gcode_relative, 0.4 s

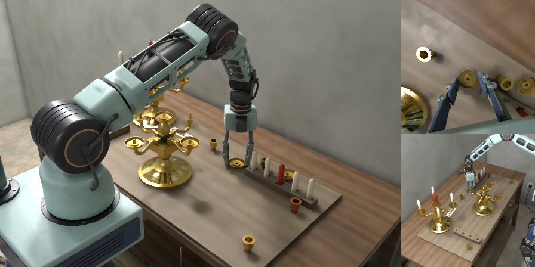R 628 90 839, 0 0 -100, 71 -70 0, 52. Base. Camera -275 -616 1613, 62 60 -51, 70 -71 1

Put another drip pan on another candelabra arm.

G91 G1 X-0.5 Y0.6 Z36.7 A0.0 B0.2 C-1.6 S43.4
